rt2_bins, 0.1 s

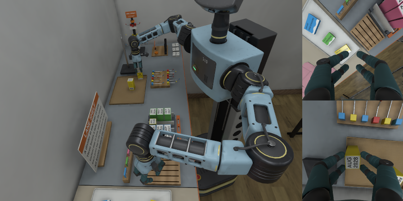R 320 -542 890, 0 0 -100, 27 96 0, 34, tips 19 -25 131, 19 25 131, -19 25 131, -19 -25 131. L 479 307 1017, 0 0 -100, -92 -40 0, 17, tips 19 16 131, 19 -16 131, -19 -17 131, -19 16 131. Base. Camera 490 596 1656, -14 -70 -70, -95 30 -12

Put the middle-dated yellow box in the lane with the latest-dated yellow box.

0 128 128 128 128 128 128 218 128 130 127 128 125 127 128 125 127 128 131 127 128 128 128 128 128 128 216 128 128 128 128 128 128 128 128 128 128 128 128 128 128 128
